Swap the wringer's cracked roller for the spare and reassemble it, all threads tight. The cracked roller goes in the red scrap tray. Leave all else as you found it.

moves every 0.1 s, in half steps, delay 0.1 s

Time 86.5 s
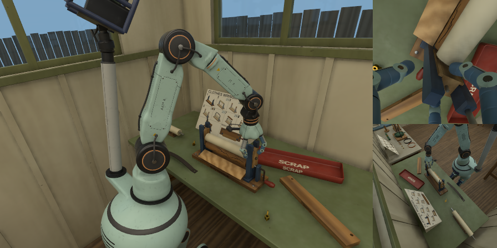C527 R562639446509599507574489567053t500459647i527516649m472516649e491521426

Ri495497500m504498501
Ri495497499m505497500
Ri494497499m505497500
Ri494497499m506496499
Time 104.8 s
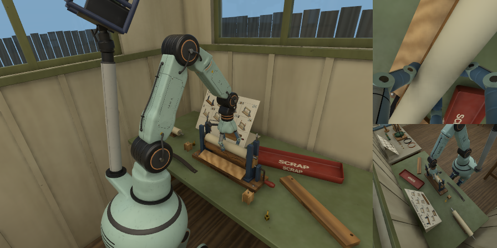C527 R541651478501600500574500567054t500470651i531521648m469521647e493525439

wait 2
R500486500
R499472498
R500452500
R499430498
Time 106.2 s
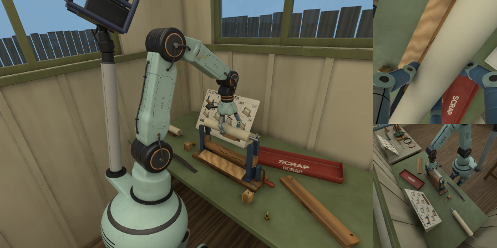C527 R541627477501600500574499567054t500469651i531520648m470520647e482519430

R498478501
R498458501
R497442507
R494436519
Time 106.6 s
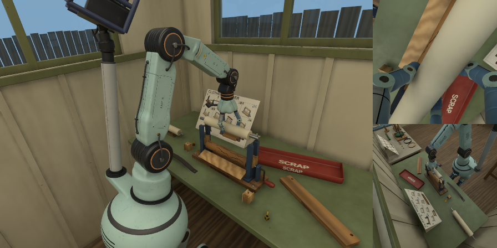C527 R541623478501600500574499567054t500469651i531520648m470520647e481519429

R489450543
R483470569
R477488592
R474496605
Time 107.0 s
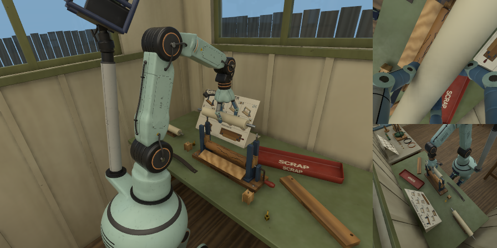C527 R538613489501600500574499567054t500469651i531520648m470520647e482519432

R473502607
R475506603501502502500
R475518596
R477532592
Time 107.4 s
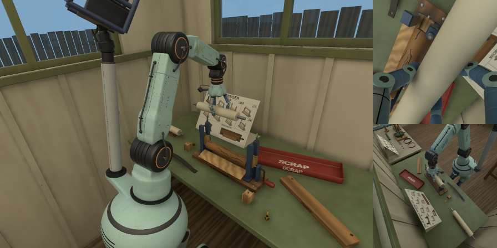C527 R532615509500600499574500567054t500469651i531520648m470520647e486523441

R481552577
R485570562
R489588550
R490602544
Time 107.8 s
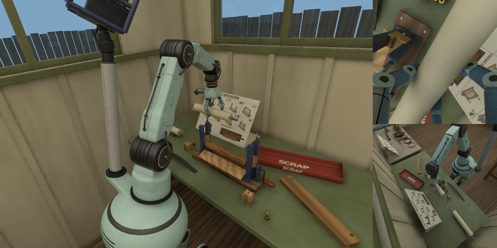C527 R527629528500600499574500567054t500469651i531519648m470520647e491534458

R491608539
R493614535
R495612531
R494612529
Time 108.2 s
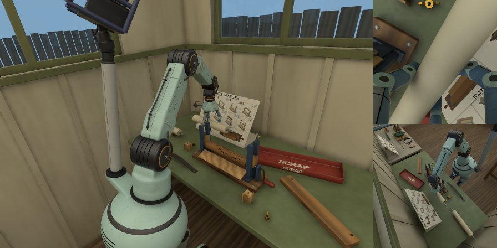C527 R525650536500600499574501567054t500469651i531519648m470520647e494542468

R493602527
R495588523
R496570515
R497552507
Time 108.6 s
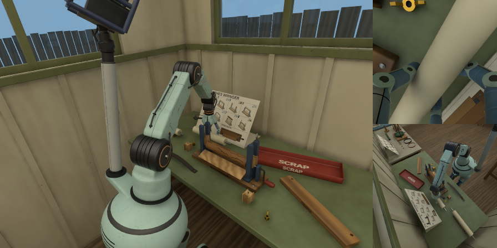C527 R524673542500600499574501567054t500468651i531519648m470520647e498556479

R498534501
R500516500
R502504499
hold
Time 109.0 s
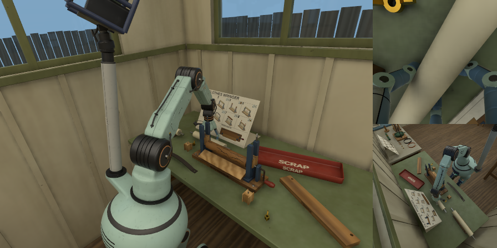C527 R523682543500600500574500567053t500469651i531519648m470520647e499562482

hold
R500506497t500513497i499499500m500498500
Rt500501500i499500500m500500501
Rt500498500i502501500m498501500
R503504500t500495500i503500500m496500500
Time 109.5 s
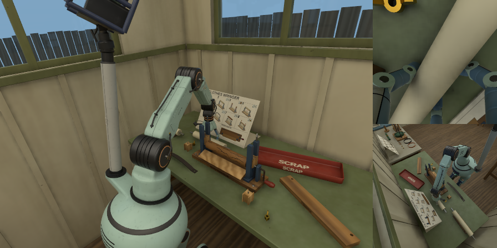C527 R523682543500600500574500567055t500469651i532521648m470522648e499562482

R506488505t500487497i509503499m491503499
R511470509t500476494i518509499m481508499
R507444507t500471492i520511499m479510499
R501432502t500484495i513507499m487506499
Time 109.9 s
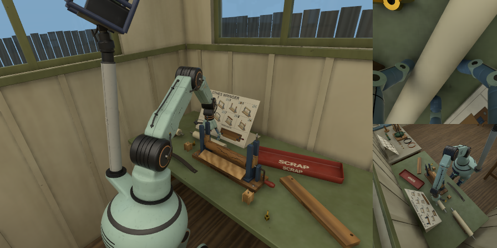C527 R525679544500600500574500567075t500455649i539524647m461524647e499561481

R500452500t500498499i503501499m497501499
Rt500506502i497498500m503498500
Rm503498500
Rt500503501i498498500
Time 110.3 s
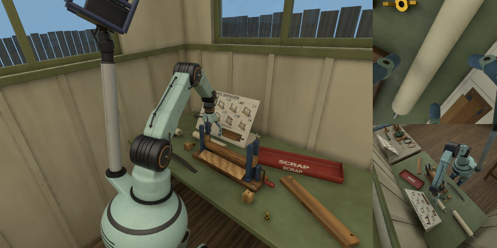C527 R525670544500600500574500567099t500442646i550529647m451529647e498556479

R499496498t500505501i495497500m505497500
R500482497t500510500i490494500m510494500
R503464493i490494500m510494500
R506442484t500507500i490494500m510494500
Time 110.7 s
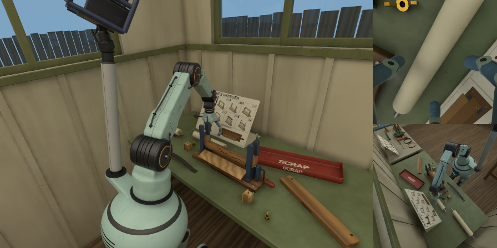C527 R525668544500600500574500567088t500448647i545526647m455526647e497555478

R507424475t500504500i496497500m504497500
R510406469t500504500i496498500m504498500
R512390462499502498500t500505500i498499500m502499500
R513382459t500502500i496498500m504498500
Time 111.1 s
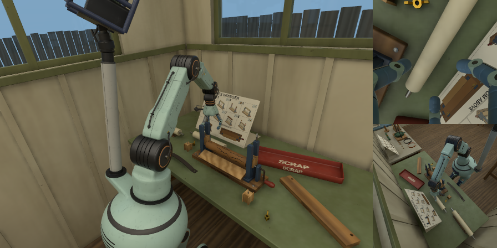C527 R527653539500600501574500567070t500455647i537521647m463521647e495545470

R513382459500500500500t500506499i490495498m509494498
R516388457t500501500i500500499m500499500
R516400454t500501500i502501500m498501500
R519424447499500498500
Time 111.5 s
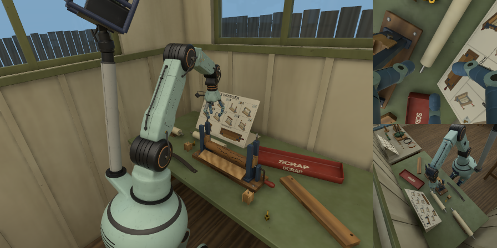C527 R530627530501600501575499567057t500461646i530518646m469517646e491533457

R522446438500500497500
R528474419
R534492402502500499500
R540500388502500496500
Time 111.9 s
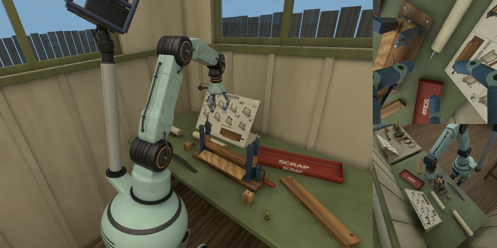C527 R535615516502600502575497567064t500460646i534520646m465520646e488526445

R543500381502500496500
R541500382502500496500
R541502382
R541502382500500497500
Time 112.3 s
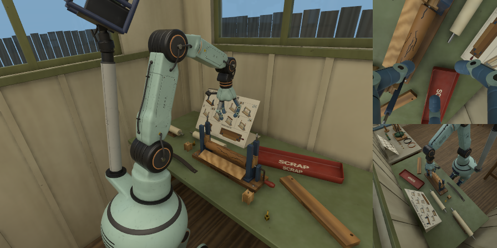C527 R544615491505600505574493566064t500460646i535520646m465520646e483520432

R543502384502500496500
R543500381501500494500
R541502385
R539506396500500497500
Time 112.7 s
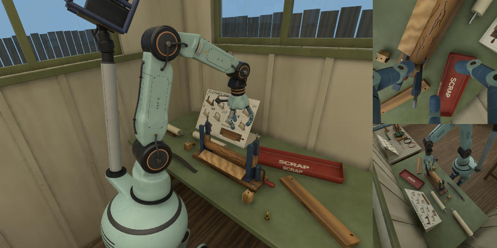C527 R554615466507599507574490566064t500460646i535520646m465520646e479517425

R533516415
R523540442
R514566468
R508592484
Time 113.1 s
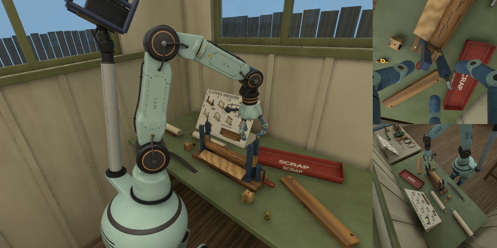C527 R561622447508599508574489566064t500460646i535520646m465520646e482518424

R504606495
R501600502
R500588503
R500566500
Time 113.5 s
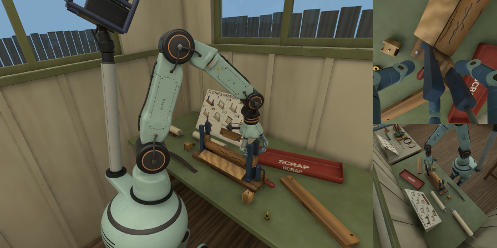C527 R562641445508599507574489566064t500460646i535520646m465520646e492521426

R500546500
R500524500
hold
hold
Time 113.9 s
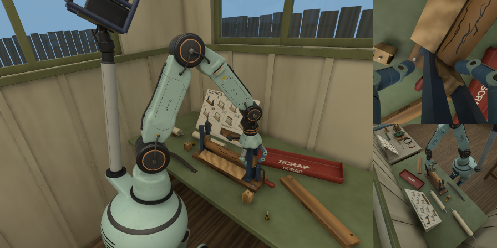C527 R562651446508599507574489566064t500460646i535520646m465520646e499525428

hold
Ri497498501m503498501
hold
Ri497498501m503498501
Ri497498501m504498501
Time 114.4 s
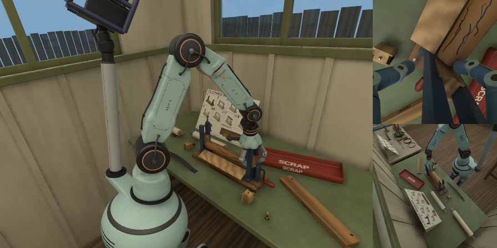C527 R562651445508599507574489566061t500460646i532519647m467519647e499525428

Ri496498501
Rm504498501
Ri496498501m504498501
Ri496498501
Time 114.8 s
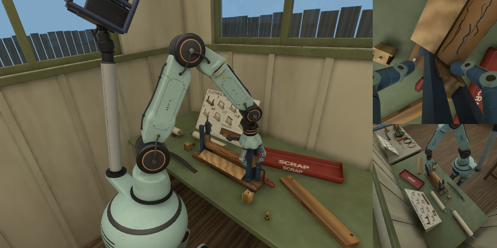C527 R562651445508599507574489566055t500460646i529517648m471517648e499525428

Rm504498501
Ri496498501m504498501
Ri495497500m504498500
Ri495497500m505497500
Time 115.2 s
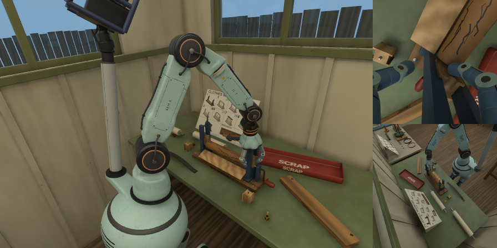C527 R562651445508599507574489566048t500460646i524514650m476514650e499525428

Ri494497499m506497499
Ri494496499m506497499
R500498500m506496499
R500488500
R500472500i494498498
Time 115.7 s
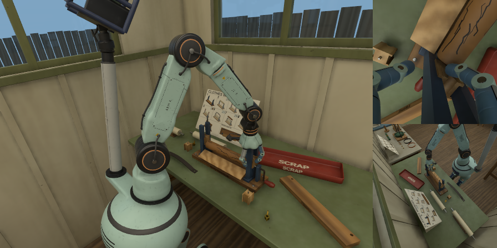C527 R562651446508599507574489566045t500460646i523512650m478512650e499525428

R499454498m506498498
R499438498
R499426498
R497420500
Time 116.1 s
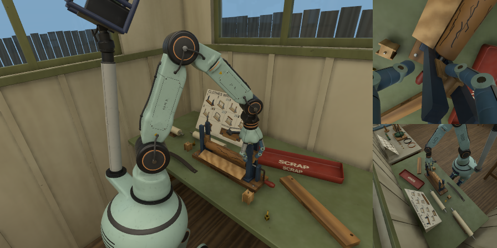C527 R562640446508599507574489566045t500460646i523512650m478512650e490521426

R497418500
R499424498
R499434498
R500450500
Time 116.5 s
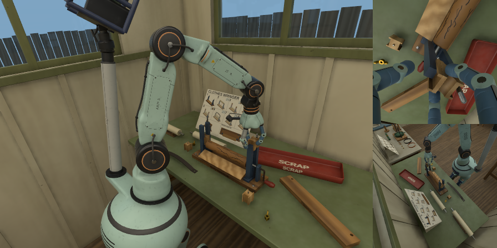C527 R562625445509599507574489566044t500460646i523512650m478512650e483518424

R500472500
hold
hold
hold
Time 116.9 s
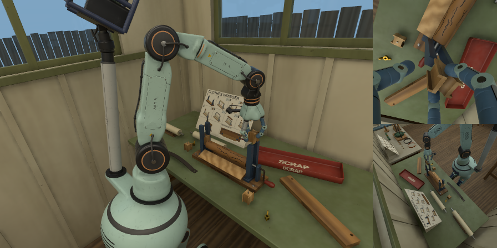C527 R562618445508599507574489566044t500460646i522512650m478511650e480517423

R508500484
R517500466
R525508445
R533518432
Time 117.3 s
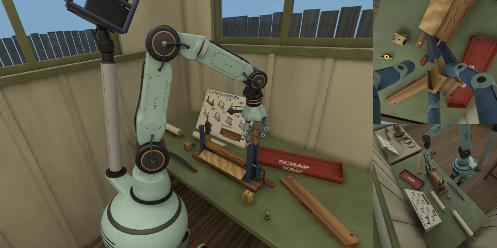C527 R564618440508599507574489566044t500460646i522512650m478511650e482518423

R539542423500500497500
R540564418500498497500
R542578414
R544582410
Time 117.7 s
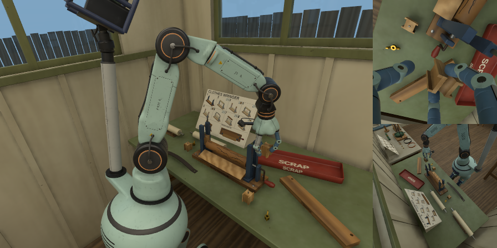C527 R571626426509599508573488567044t500460646i522512650m478511650e490520422

R546584409500500497500
R542584414
R538592419
R533600430
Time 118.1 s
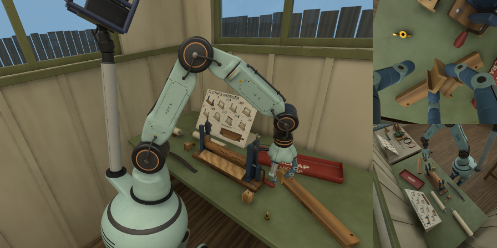C527 R581644406509599509573487567044t500460646i522512650m478511650e508528415

R528602443
R524598454
R517584468
R509566481
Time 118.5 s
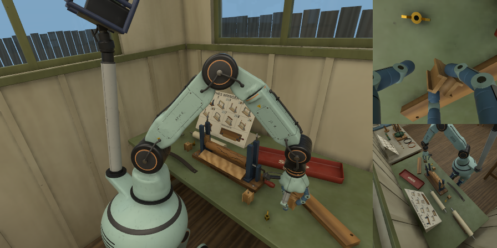C527 R587666393509599509573487567044t500460646i522512650m478511650e525540407

R503544493
R500526500
R500512503500500497500
hold
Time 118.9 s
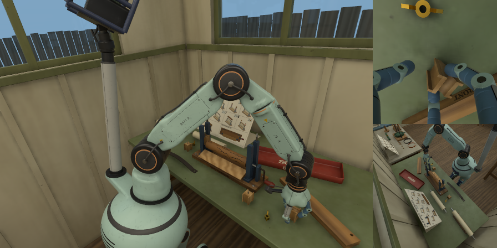C527 R589677391510599508573487567044t500460646i522511650m478511649e530547405

R500502500
hold
Ri496499499m504499499
Ri498500500m501500500
Rt500499500i501501500m499501500
Rt500496500i503502500m497502500
R500498500t500494500i504503499m495503499
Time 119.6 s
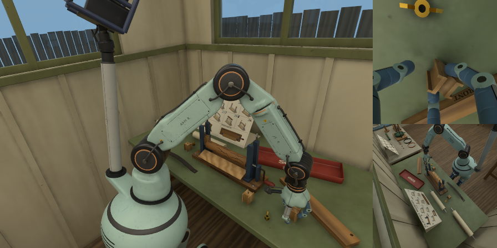C527 R588677391511599509573486567045t500459646i523512650m477511650e530546405

R500482500t500491500i517511497m483511497
R498462501t500496500i513509497m487509497
R496440505t500501500i509506498m491507498
R491426511t500506500i501502499m498502499
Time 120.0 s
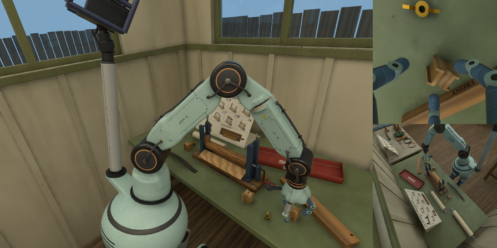C527 R588669391511599509573486567071t500452646i537520647m464520647e526542406

R479416529498500501500t500507500i499500500
R466410549m501500500
R454412567
R445418578
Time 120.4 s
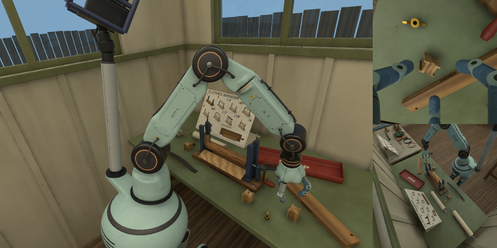C527 R583653399511599508573487567067t500459646i536521647m464520647e516533411

R443420582
R443420582
R444422579
R445428578
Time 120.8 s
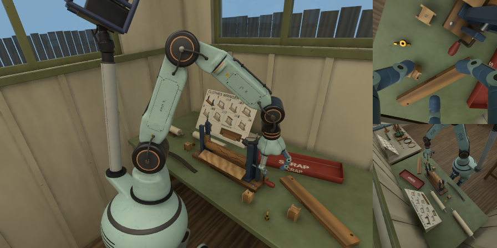C527 R569633418511599508573486567066t500459646i536521647m465520647e491520420

R448448576501500504500
R446468580
R441480589
R431486600
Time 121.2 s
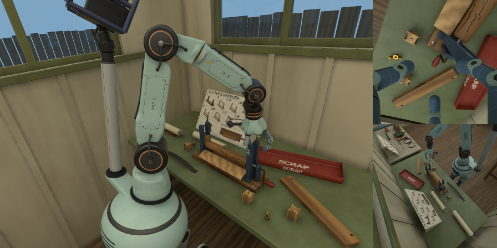C527 R559625433510599507573488567066t500459646i536521647m465520647e480517422

R428488605
R428488605
R429488604
R429488607
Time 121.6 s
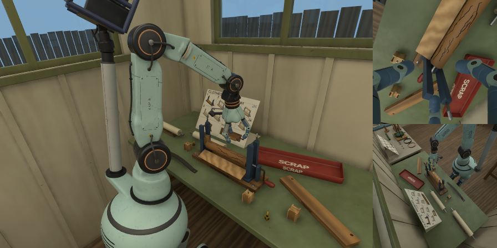C527 R543622456510599507573487567066t500459646i536521647m465520647e469515420

R427488608502500503500
R427488608
R431488606
R431490606
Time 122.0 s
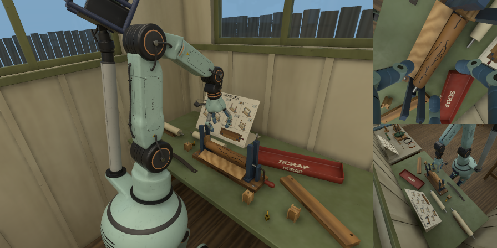C527 R527619478509599508573488567066t500459646i536521647m465520647e468515418

R436492600
R445502585
R459526563
R472556544501500502500
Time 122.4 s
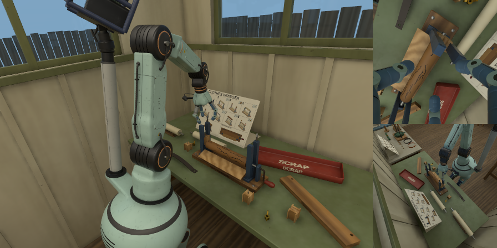C527 R513620499509599508573488567066t500459646i536521647m465520647e474516424

R486586525
R497604510
R501602502
R500590500
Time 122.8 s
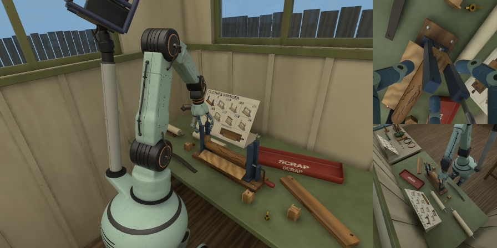C527 R511640502508599508574489567066t500459646i536521647m465520647e480520437

R500570500
R500548500
R499524498
hold
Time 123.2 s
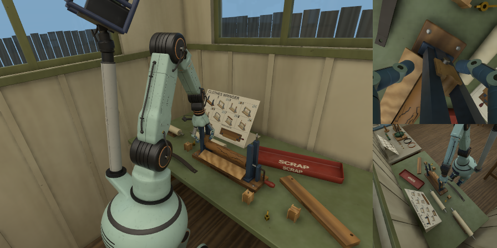C527 R511651502508599508574488567066t500459646i536521647m465520647e483523443

R500500500
hold
Ri494497500m505497500
Ri497498501m503498501
Ri497498501m503498501
